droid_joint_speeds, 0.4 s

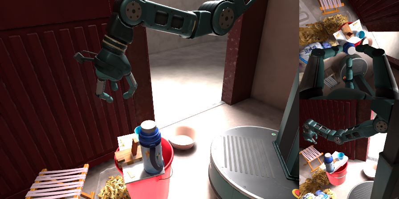R joints -42 50 57 -3 -74 148, 566 357 748, 24 -32 -92, -41 -89 20, 39, tips 0 -28 152, 24 14 152, -24 14 152. Torso joints 486. Camera 291 795 979, 32 -83 -46, -95 -31 -9

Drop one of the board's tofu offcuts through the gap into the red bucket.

[0.00, 0.00, 0.00, 0.00, 0.00, 0.00, 0.73, 0.000, 0.000, 0.000, 0.000, 0.000, 0.000, 0.000, 0.000, 0.000, -0.081]
